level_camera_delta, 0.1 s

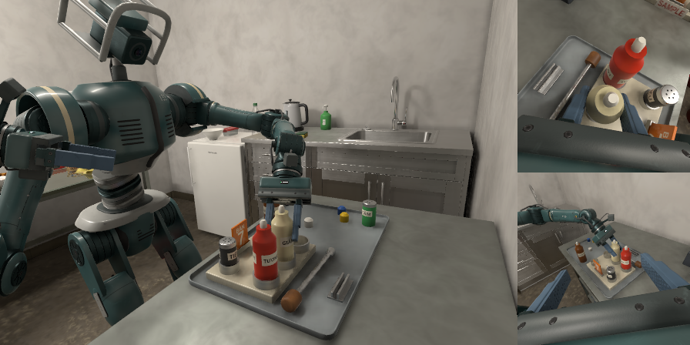R -261 100 488, 88 29 38, 42 -7 -91, 110. L 31 295 561, -16 75 -64, -97 0 24, 45. Base. Camera 390, -2 27 96, 100 6 0

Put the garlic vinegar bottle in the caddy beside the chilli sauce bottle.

R500500500 L500499500500500500521 B500500500
